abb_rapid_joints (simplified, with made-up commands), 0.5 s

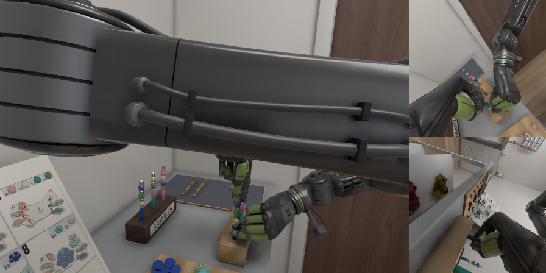R joints 70 -2 -103 67 -15 24 6, 429 279 70, 46 80 -37, -87 50 1, 0, tips 16 37 124, 16 57 125, 7 45 63, -10 43 56, -22 42 51. L joints 119 77 -126 121 85 -45 9, 429 282 154, -1 2 -100, -82 58 2, 2, tips 15 -38 125, 24 -54 126, 6 -56 126, -10 -42 56, -22 -42 51. Torso joints 471. Base. Camera -65 479 404, 95 -22 -21, -22 -97 3
T_ROB_R: MoveAbsJ [69.9,-2.1,-103.2,67.3,-14.6,23.9,6.0], v10, fine, tool0;
T_ROB_R: g_MoveTo 0.0;
T_ROB_R: Set_thumb [15.5,36.8,124.4];
T_ROB_R: Set_index [15.9,57.2,125.2];
T_ROB_R: Set_middle [6.7,44.6,63.1];
T_ROB_R: Set_ring [-10.3,42.9,55.6];
T_ROB_R: Set_little [-21.9,41.8,50.6];
T_ROB_L: MoveAbsJ [119.4,76.9,-126.1,120.8,85.5,-44.9,9.1], v10, fine, tool0;
T_ROB_L: g_MoveTo 2.2;
T_ROB_L: Set_thumb [15.4,-38.0,124.6];
T_ROB_L: Set_index [23.7,-54.2,125.5];
T_ROB_L: Set_middle [5.9,-56.3,125.6];
T_ROB_L: Set_ring [-10.0,-41.9,56.4];
T_ROB_L: Set_little [-21.9,-41.6,51.0];
Set_torso [471.0];
Set_base [0.0,0.0,0.0];

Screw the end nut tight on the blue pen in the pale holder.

T_ROB_R: MoveAbsJ [69.9,-1.9,-103.2,67.7,-14.6,23.8,6.0], v10, fine, tool0;
T_ROB_R: Set_thumb [17.7,52.2,119.1];
T_ROB_R: Set_index [18.9,43.1,120.5];
T_ROB_R: Set_middle [6.7,44.1,63.7];
T_ROB_R: Set_ring [-10.6,42.4,56.0];
T_ROB_R: Set_little [-21.4,41.3,51.6];
T_ROB_L: MoveAbsJ [108.1,68.7,-116.0,100.4,127.3,-59.9,-62.8], v200, fine, tool0;
T_ROB_L: g_MoveTo 0.0;
T_ROB_L: Set_thumb [14.9,-49.6,120.6];
T_ROB_L: Set_index [22.2,-49.3,124.0];
T_ROB_L: Set_middle [5.8,-51.4,123.4];
T_ROB_L: Set_ring [-10.1,-42.0,56.4];
T_ROB_L: Set_little [-21.6,-41.6,50.9];
Set_base [-0.2,0.0,0.0];
